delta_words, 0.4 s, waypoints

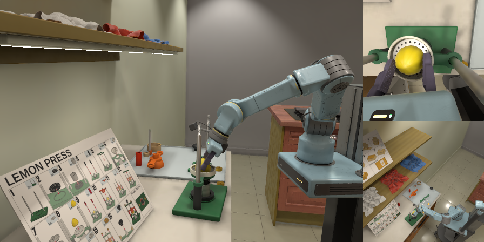R 81 352 945, -48 88 2, 5 0 100, 51. Base. Camera 495, 0 22 98, 100 -1 0

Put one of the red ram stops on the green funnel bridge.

R right 0 tipright 1 open 15 B500500500
